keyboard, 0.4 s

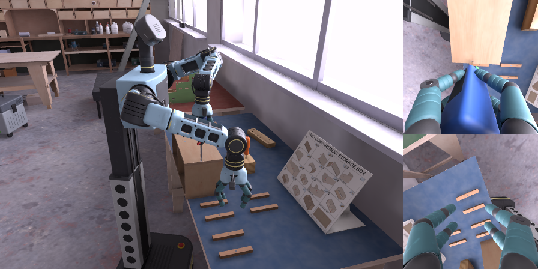R 100 620 791, 0 100 0, -99 0 15, 50, tips 19 -34 131, 19 33 131, -19 33 131, -19 -33 131. L -6 542 1159, -4 100 -3, 97 5 25, 15, tips 21 14 128, 19 -17 130, -19 -16 130, -19 16 129. Base. Camera 1735, 0 43 90, 100 1 0

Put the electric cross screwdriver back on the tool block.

R> d1 f1 s1 L> d3 r47 w9 i1 e3 l1 x14
